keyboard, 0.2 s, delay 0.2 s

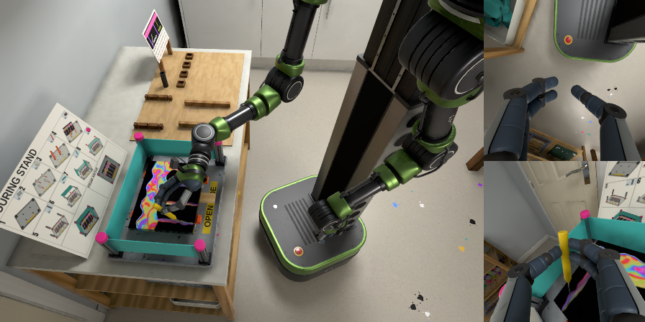R -238 761 381, -67 32 -67, -62 26 74, 7, tips 0 -11 144, 12 12 146, -12 12 146. L 284 1075 415, -4 100 -2, 93 5 37, 20, tips 0 19 145, 12 -18 146, -12 -18 146. Base. Camera 1748, -2 82 58, 100 2 0

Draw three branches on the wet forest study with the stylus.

R> a1 f1 w1 x7
